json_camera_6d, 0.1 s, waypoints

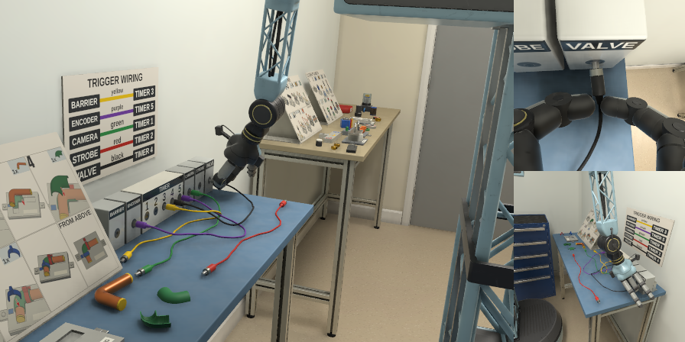R -98 37 1637, -45 73 52, 45 -32 84, 5, tips 0 -17 158, 30 125 157, 0 11 160, -30 122 159. Camera 1350, 6 -97 -25
{"arm": {"position": [-0.098, 0.037, 1.637], "rotation": [-0.772, -0.610, 0.179, 0.447, -0.319, 0.836], "gripper": 0.005, "thumb": [0.000, -0.017, 0.158], "index": [0.030, 0.125, 0.157], "middle": [0.000, 0.011, 0.160], "ring": [-0.030, 0.122, 0.159]}}

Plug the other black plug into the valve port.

{"arm": {"position": [-0.102, 0.036, 1.639], "rotation": [-0.775, -0.607, 0.177, 0.441, -0.318, 0.839], "gripper": 0.005, "thumb": [0.000, -0.020, 0.158], "index": [0.030, 0.124, 0.158], "middle": [0.000, 0.008, 0.160], "ring": [-0.030, 0.125, 0.157]}}
